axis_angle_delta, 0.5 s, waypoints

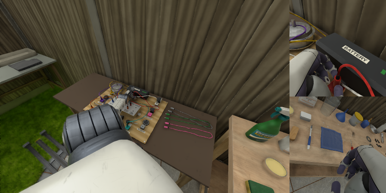R 392 -471 1202, 0 0 -100, 100 0 0, 6, tips 18 32 106, 18 62 108, 7 44 74, -10 40 66, -22 39 59. L 410 767 840, 68 2 -74, 0 -100 -3, 4, tips 16 -32 107, 18 -59 109, 7 -44 68, -10 -42 60, -22 -41 54. Base. Head 58 43. Camera 93 70 1557, 38 62 -69, 85 -52 0

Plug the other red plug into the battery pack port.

right position: 0.0 0.0 0.0; gripper: 0.7; thumb: 0.0 0.0 0.0; index: 0.0 0.0 0.0; middle: 0.0 0.0 0.0; ring: 0.0 0.0 0.0; little: 0.0 0.0 0.0
left position: -0.1 0.0 0.4; rotation: -0.30 0.36 -0.88 4.2; gripper: 0.7; thumb: 0.1 0.1 0.0; index: -0.1 -0.4 -0.1; middle: 0.0 0.1 0.5; ring: 0.0 0.0 0.3; little: 0.1 0.2 0.4
base: 0.0 0.0 0.0
head: -0.1 0.0
